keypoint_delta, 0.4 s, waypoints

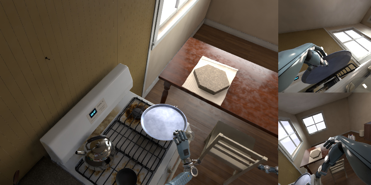R 551 713 295, -49 55 68, 81 1 58, 108, tips 16 23 126, 25 155 127, 7 155 127, -11 156 122, -28 156 103. L 367 1267 665, -31 47 83, 16 88 -44, 1, tips 19 -84 124, 25 -101 124, 7 -102 126, -11 -100 122, -20 -63 76. Camera 1351, 6 78 62, 100 -8 0

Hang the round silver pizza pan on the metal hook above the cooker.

R500500500 L494452501494467517497473509t502490495i499507498m500506499r500500500l499495508
